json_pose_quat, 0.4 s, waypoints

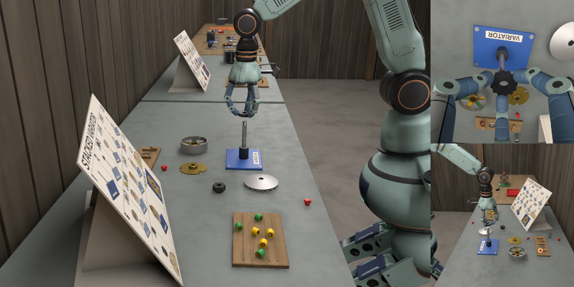R 404 70 162, 0 -1 -100, 17 98 0, 31, tips 0 -21 147, 22 12 147, -21 12 146. Base. Camera 175 1199 512, 25 -89 -37, -96 -27 0
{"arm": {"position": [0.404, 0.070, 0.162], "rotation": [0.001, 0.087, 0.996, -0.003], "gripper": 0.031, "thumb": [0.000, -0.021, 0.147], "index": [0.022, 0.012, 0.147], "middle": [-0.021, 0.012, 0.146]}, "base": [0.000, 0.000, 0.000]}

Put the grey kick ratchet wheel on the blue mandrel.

{"arm": {"position": [0.403, 0.066, 0.115], "rotation": [0.003, 0.108, 0.994, -0.008], "gripper": 0.016, "thumb": [0.000, -0.016, 0.145], "index": [0.016, 0.007, 0.144], "middle": [-0.015, 0.007, 0.144]}}
